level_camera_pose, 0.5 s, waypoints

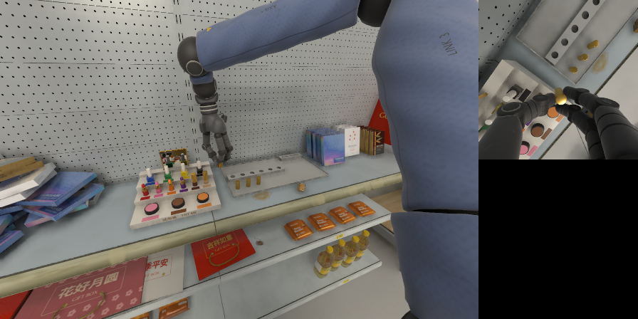R -85 295 555, 10 99 -3, 80 -10 -59, 4, tips 0 -15 176, 15 18 179, -15 6 175. Base. Head -18 28. Camera 451, 0 47 88, 100 0 0
R479574389510599497580490441004t500500500i500500500m500500500 B500500500 E500500

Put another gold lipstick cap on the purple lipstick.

R447576382511599496580489441000t500509496i500485494
